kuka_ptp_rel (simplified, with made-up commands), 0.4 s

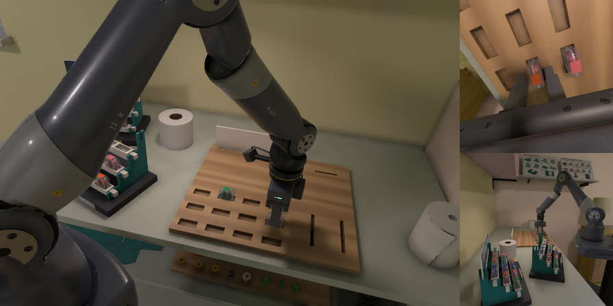R joints 29 50 87 0 43 -132, 470 -221 785, 0 1 -100, 97 23 0, 28. Torso joints 463. Base. Camera -40 -365 1320, 72 39 -58, 50 -86 5

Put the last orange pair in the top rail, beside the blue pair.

PTP_REL {A1 -0.04, A2 0.63, A3 -0.30, A4 -0.02, A5 -0.22, A6 0.17}
GRIP(21.6)
